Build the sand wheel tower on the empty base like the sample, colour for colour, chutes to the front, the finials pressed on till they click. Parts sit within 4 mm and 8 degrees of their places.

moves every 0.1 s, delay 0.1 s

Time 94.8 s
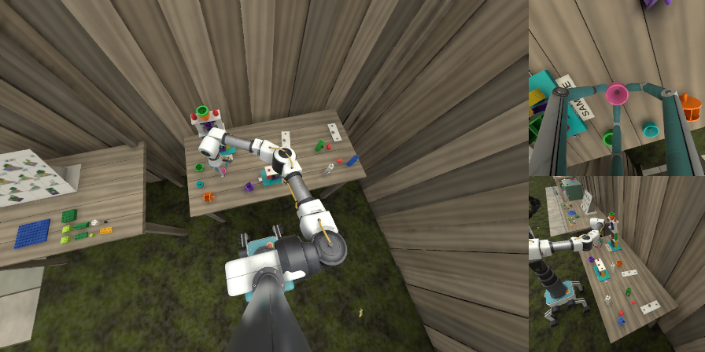C569 R430758356500600500436500423039t500474699i523513699m478513699e517678334

R502497498
R506493498
R515486498
R525476497
R537466497500499499500
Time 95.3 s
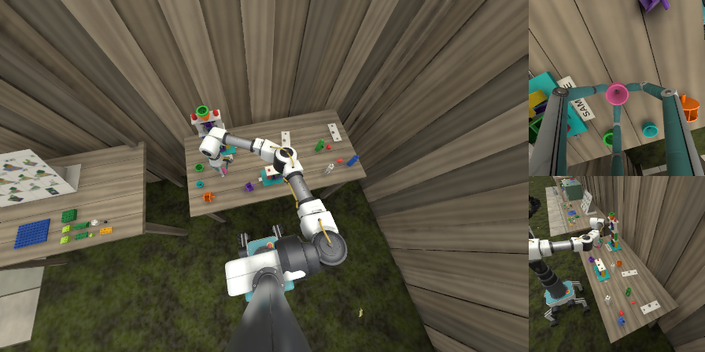C569 R432756355500600500436500424039t500474699i523513699m478513699e519678335

R546458496
R551454496500499499500
R554452495
R555451495500499499500
R555451495499498499500
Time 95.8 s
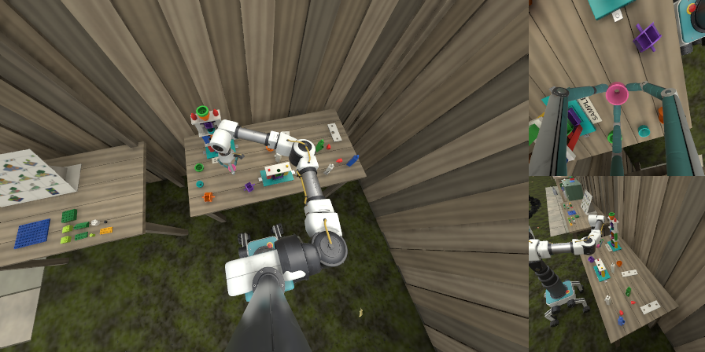C569 R450741354500600501436500423039t500474699i523513699m478513699e538671339

R556455495e553477500
R558463495
R561474495499499499500t500514497i477489492m522490493
R564487495
R567498495500499499500
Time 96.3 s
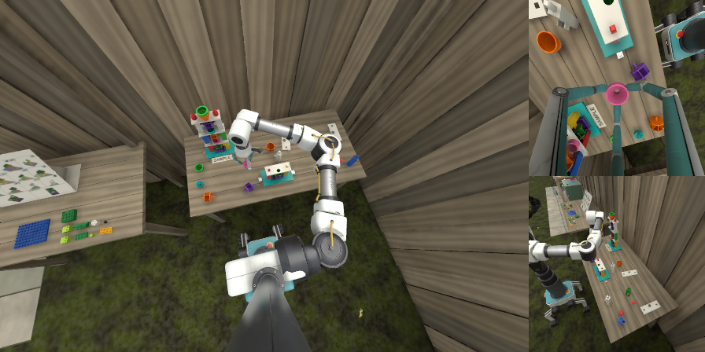C569 R474724353500600500438500422039t500474699i523513699m478513699e561662339

R570506494500499499500
R569510494
R567513494499499499500
R559516495
R547519496499499499500
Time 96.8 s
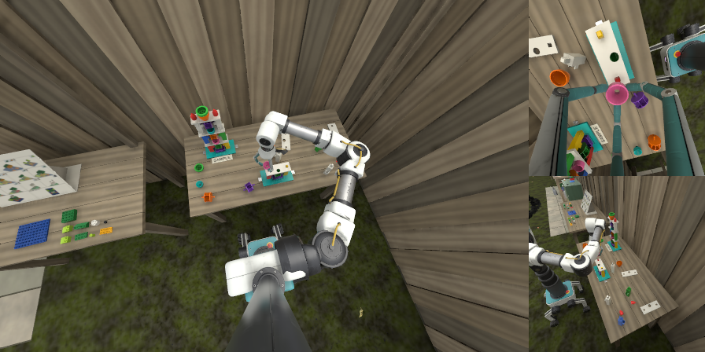C569 R501726351500600500439500421039t500475699i523513699m479513699e587663330

R532519497
R518517498500499499500
R507512499
R502506499
hold
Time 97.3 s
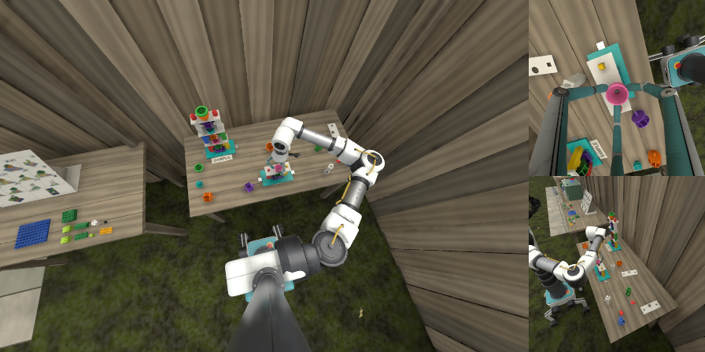C569 R515733350501600500440500420039t500475699i523513699m479513699e598666323

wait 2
R499499499
R499500499
R499501500
R500503500500500501500
R500504500
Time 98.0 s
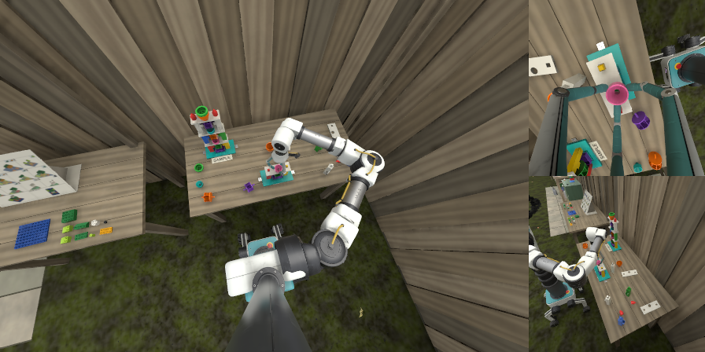C569 R515734350501600500440500420039t500475699i523513699m479513699e598666323

R501505500
R500505499
R500505499
R499505499
R499505499
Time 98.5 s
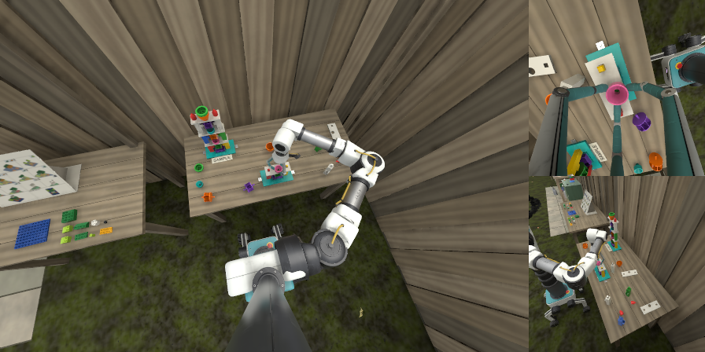C569 R515737350500600499440500420039t500475699i523513699m479513699e599668322

R499506499
R499506499t500513497i476490492
R499506499
R499504499
R499503499
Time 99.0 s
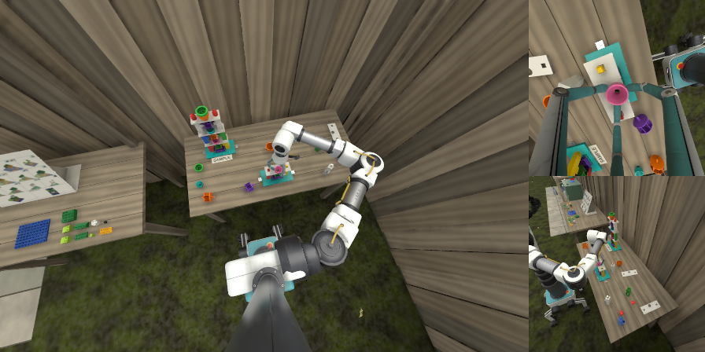C569 R515740351500600499440500420039t500475699i522514699m478513699e599669322

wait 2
Rt500507499i488494497m511495497
Rt500499500i500500501m500500501
Ri501501500m499500500
Rt500498500i501501500m499501500
Rt500498500i501501500m499501500
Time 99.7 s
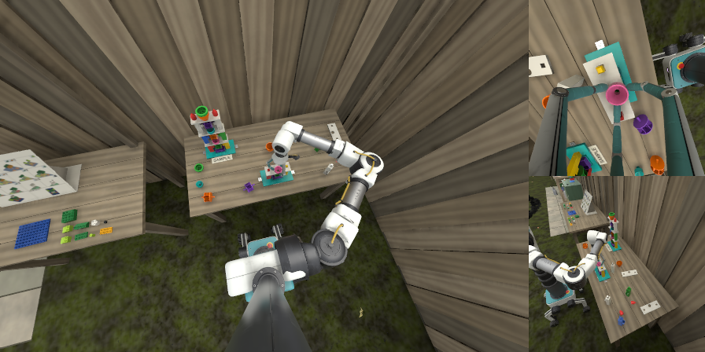C569 R515740351500600499440500420042t500473699i524515700m477514699e599669322

Rt500497500i502501500m498502500
Rt500497500i503502500m496502500
Rm496503500
Ri501501500m496503501
Rt500499500
Rt500499500
hold
Rm497502501
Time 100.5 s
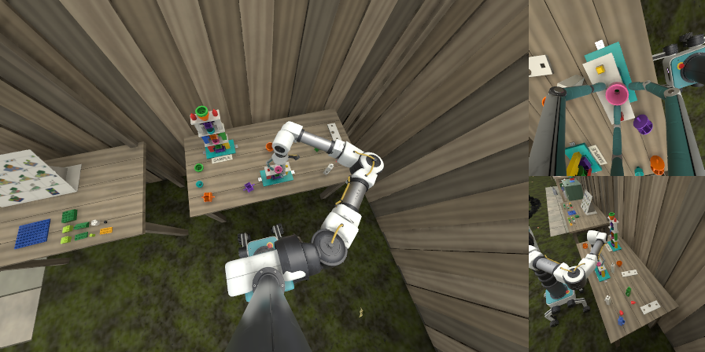C569 R515740351500600500440500420050t500469699i527517700m474516699e599669322

Rt500501500
R500497498m497501500
R500493499
R501485499m498501500
R504476500t500499500m501499500
R513469501e512485493
R525466504500499500500t500498501i501499500e519482487
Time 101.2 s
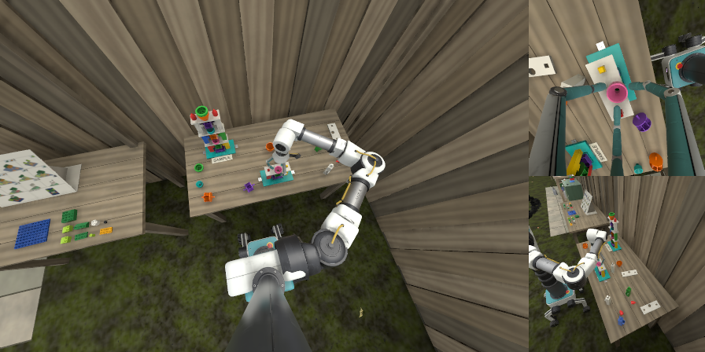C569 R516735351500600499440500420051t500469699i527517700m471517699e599668322

R539467507t500500501i499498499
R551472509t500505499i493495498m506496499
R559479510500499500500t500501500i499500500m501499500
R564486511500498499500i501501501
R565491511
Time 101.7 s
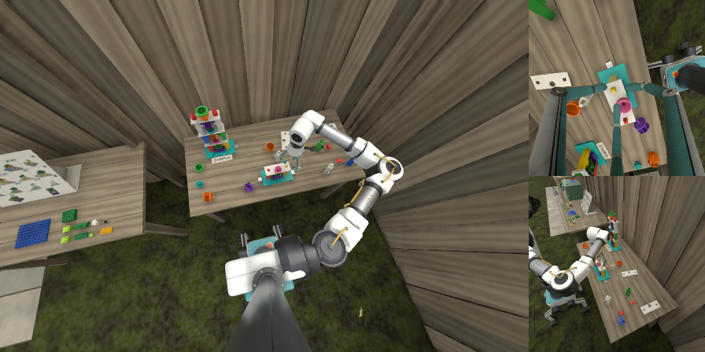C569 R534725355500600500441500419045t500471699i524514699m475514699e610662314

R566495511500498499500
R567497512
R567498512500498500500
R567498512
R567498511500498500500
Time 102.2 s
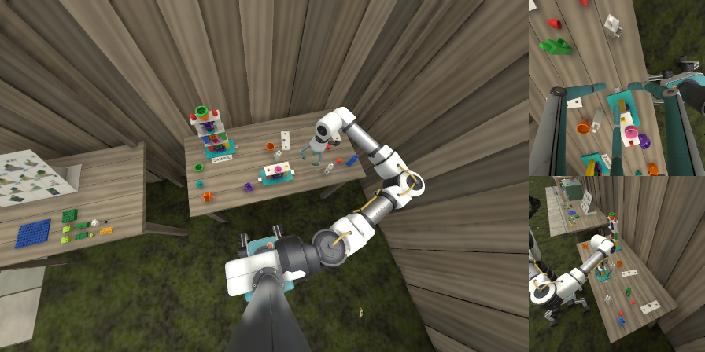C569 R562723360500600499443499418049t500469700i526515700m474515699e622660299

R567499511
R567499511501498499500
R567500512
R567500512501498499500
R566502512
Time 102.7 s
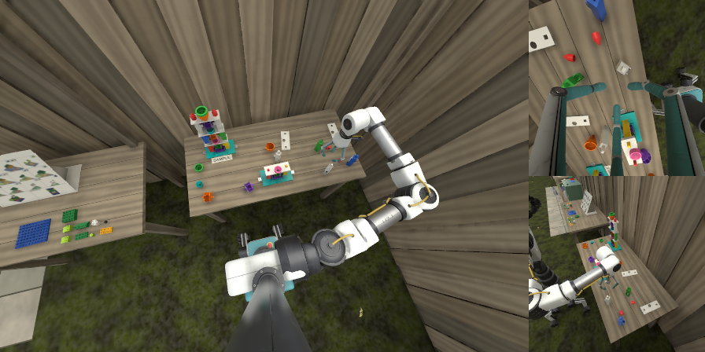C569 R592723366500600499445499416049t500469700i526515700m474515699e630658285

R566505511
R566508511500499499500
R566511511500498499500
R564513511
R561515510501498500500
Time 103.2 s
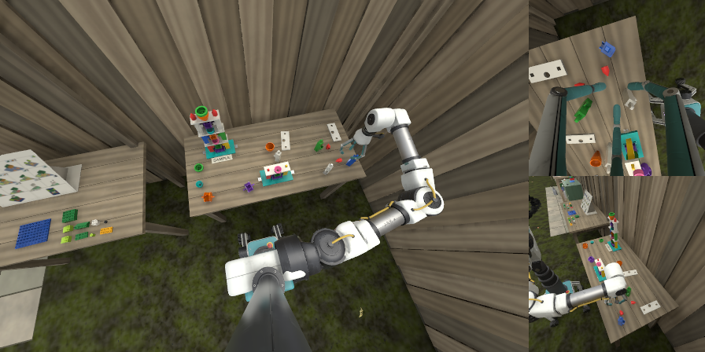C569 R620727371500600499447499415049t500469700i526515700m474515699e631658283

R553517509
R542519507501499499500
R528519504
R515517501
R506511500
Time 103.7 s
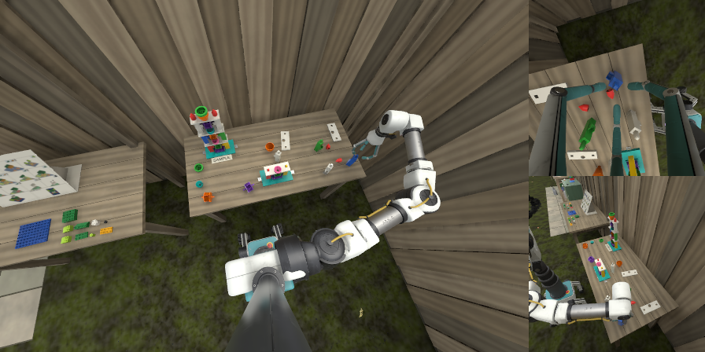C569 R636735374500600499449499414049t500469700i526515700m474515699e630659284

R501506499
hold
hold
hold
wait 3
R498497499
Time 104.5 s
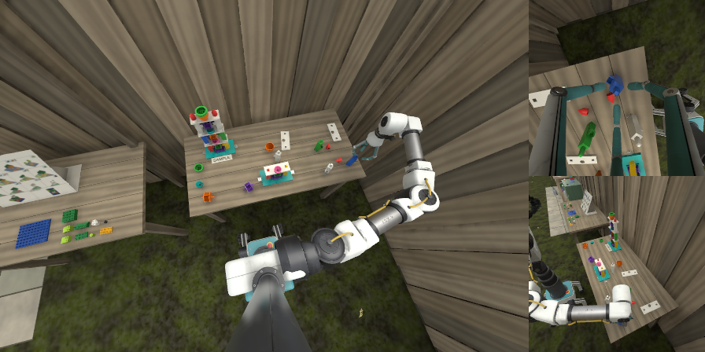C569 R637737374500600499448500414049t500469700i526515700m474515699e630660284

hold
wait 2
R498502499500502500500
R497506499501504500500
R496516499501506500500
R496525500501507500500
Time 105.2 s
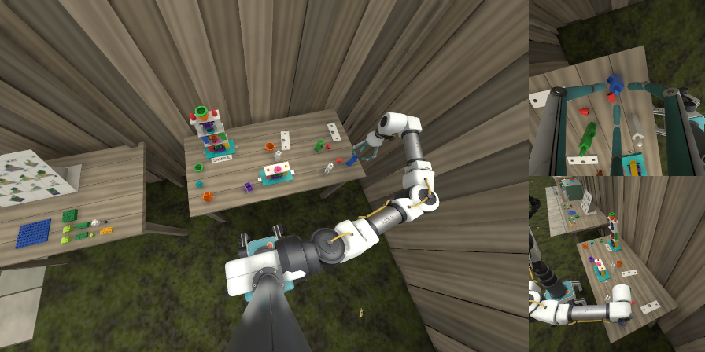C569 R636738374500600500447500415049t500469700i526515700m474515699e630660285

R497531500
R498532500t500502500i499499500m501499501
R498526499t500505499i494496499m505497500
R499517498t500501500i499499500m501499500
R499508498
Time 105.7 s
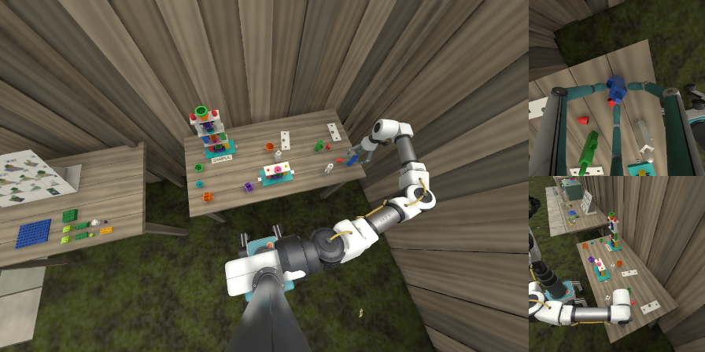C569 R635750375500600500442500419045t500471700i525514700m475514700e629663285

hold
hold
Rt500503500i497499500m502499500
Rt500509500i492496500m507496500
Rt500502500i498499500m502499500
